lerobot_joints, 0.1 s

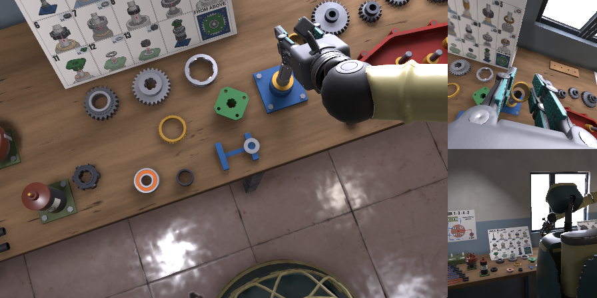R joints 155 37 39 130 -104 -50 -89, 682 -150 1012, 71 0 -71, 1 -100 0, 34. Torso joints 455. Base. Camera 377 84 1822, 19 -6 -98, -32 -95 0
{"j1.pos": 154.8, "j2.pos": 36.6, "j3.pos": 38.5, "j4.pos": 130.5, "j5.pos": -104.2, "j6.pos": -50.0, "j7.pos": -88.9, "grip.pos": 31, "t1.pos": 454.8, "forward.pos": 0.0, "left.pos": 0.0, "turn_left.pos": 0.0}

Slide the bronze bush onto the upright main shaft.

{"j1.pos": 152.2, "j2.pos": 36.7, "j3.pos": 38.0, "j4.pos": 131.6, "j5.pos": -109.0, "j6.pos": -50.2, "j7.pos": -85.1, "grip.pos": 0, "t1.pos": 455.0, "forward.pos": 0.0, "left.pos": 0.0, "turn_left.pos": 0.0}
